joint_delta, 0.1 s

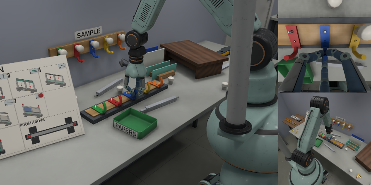R joints -11 35 114 -4 24 134, 417 86 60, -1 0 -100, -51 -86 1, 7, tips 0 -10 146, 11 6 146, -10 6 146. Torso joints 279. Base. Camera -363 905 662, 60 -65 -47, -72 -69 4

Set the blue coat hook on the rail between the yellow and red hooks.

R500499500500501500503t500498500i502502500m498502500 B500500500
